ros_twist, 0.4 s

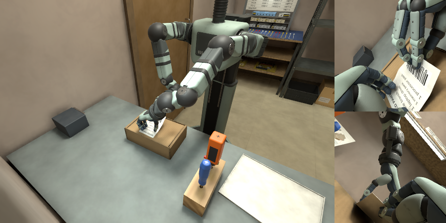R 541 53 918, 77 25 -58, 56 17 81, 0, tips 12 34 105, 17 42 106, 4 43 104, -10 42 102. L 608 72 900, -3 -2 -100, -26 97 -1, 36, tips 13 -15 104, 18 -63 105, 3 -64 105, -11 -64 102. Base. Camera 922 507 1391, -55 -57 -61, -71 70 -2

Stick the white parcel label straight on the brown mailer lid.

right_twist: {linear: {x: 0.000, y: 0.000, z: 0.000}, angular: {x: 0.00, y: 0.00, z: 0.00}}
right_gripper: {position: 0.000}
right_thumb: {thumb_x: 0.000, thumb_y: 0.000, thumb_z: 0.000}
right_index: {index_x: 0.000, index_y: 0.000, index_z: 0.000}
right_middle: {middle_x: 0.000, middle_y: 0.000, middle_z: 0.000}
right_ring: {ring_x: 0.000, ring_y: 0.000, ring_z: 0.000}
left_twist: {linear: {x: -0.001, y: 0.000, z: -0.012}, angular: {x: 0.00, y: 0.00, z: 0.00}}
left_gripper: {position: 0.036}
left_thumb: {thumb_x: 0.000, thumb_y: 0.000, thumb_z: 0.000}
left_index: {index_x: 0.000, index_y: 0.000, index_z: 0.000}
left_middle: {middle_x: 0.000, middle_y: 0.000, middle_z: 0.000}
left_ring: {ring_x: 0.000, ring_y: 0.000, ring_z: 0.000}
cmd_vel: {linear: {x: 0.000, y: 0.000}, angular: {z: 0.000}}
